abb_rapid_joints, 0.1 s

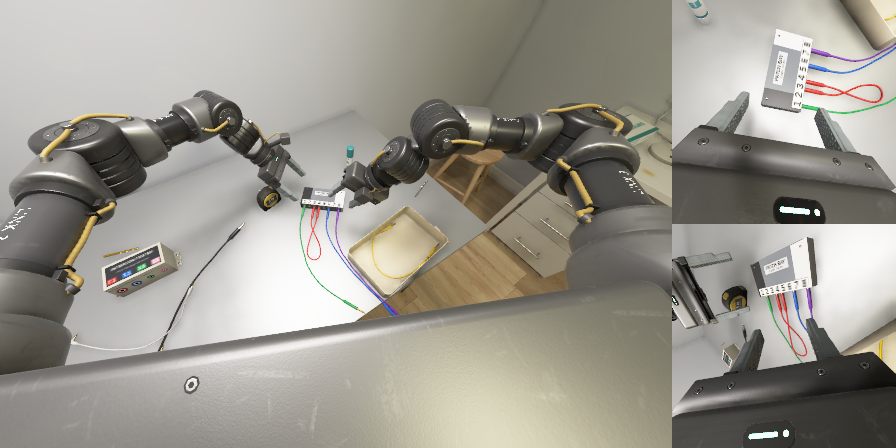R joints 78 37 -85 121 -58 -20 3, 490 -79 126, 26 52 -81, -22 -79 -58, 60. L joints 82 15 -97 61 -58 29 -145, 602 44 73, -16 -58 -80, -96 27 0, 92. Torso joints 726. Base. Head -8 58. Camera 118 -9 607, 52 -7 -85, -14 -99 0
T_ROB_R: MoveAbsJ [78.5,36.7,-85.2,121.4,-57.5,-19.6,3.2], vmax, fine, tool0;
T_ROB_R: g_MoveTo 59.8;
T_ROB_L: MoveAbsJ [82.3,15.2,-96.6,60.9,-58.4,29.2,-145.0], vmax, fine, tool0;
T_ROB_L: g_MoveTo 91.7;
Set_torso [726.4];
Set_base [0.0,0.0,0.0];
Set_head [-7.9,58.4];

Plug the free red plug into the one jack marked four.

T_ROB_R: MoveAbsJ [78.5,36.7,-85.3,121.4,-57.5,-19.6,3.1], vmax, fine, tool0;
T_ROB_L: MoveAbsJ [86.2,17.7,-96.1,62.9,-61.4,31.8,-144.6], vmax, fine, tool0;
Set_base [0.1,0.0,0.0];
Set_head [-7.8,58.5];
